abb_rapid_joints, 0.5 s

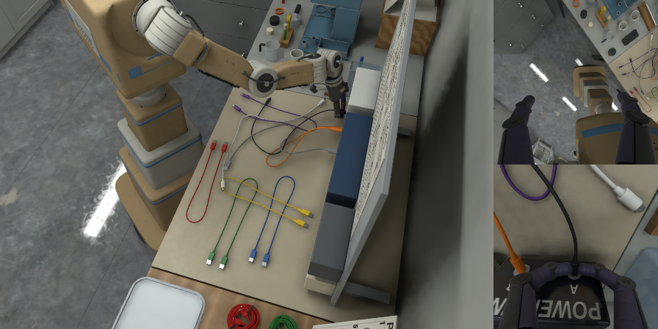R joints 40 20 -11 46 -19 -71 -21, 531 -455 40, 21 -28 -94, 79 62 -1, 5, tips 0 -12 130, 0 10 130. L joints 161 -3 -147 73 -82 82 -140, 358 200 556, 0 0 -100, 0 -100 0, 126, tips 0 75 146, 0 -74 147. Torso joints 579. Base. Camera -298 -1099 1177, 31 48 -82, 82 -57 -3
T_ROB_R: MoveAbsJ [40.2,19.6,-11.0,46.1,-18.6,-70.5,-21.2], vmax, fine, tool0;
T_ROB_R: g_MoveTo 5.3;
T_ROB_R: Set_thumb [0.0,-12.2,129.6];
T_ROB_R: Set_index [0.0,9.7,130.2];
T_ROB_L: MoveAbsJ [160.9,-3.2,-146.9,72.9,-82.3,82.0,-139.8], vmax, fine, tool0;
T_ROB_L: g_MoveTo 126.1;
T_ROB_L: Set_thumb [0.0,74.5,146.0];
T_ROB_L: Set_index [0.0,-74.1,146.5];
Set_torso [579.3];
Set_base [0.0,0.0,0.0];

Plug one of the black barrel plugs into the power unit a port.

T_ROB_R: MoveAbsJ [40.1,19.6,-11.0,46.5,-18.6,-70.9,-21.2], vmax, fine, tool0;
T_ROB_R: g_MoveTo 12.3;
T_ROB_R: Set_thumb [0.0,-16.8,129.4];
T_ROB_R: Set_index [0.0,13.7,130.1];
T_ROB_L: MoveAbsJ [161.0,-3.1,-146.7,73.1,-82.4,81.9,-139.8], vmax, fine, tool0;
Set_base [0.1,-0.1,0.0];
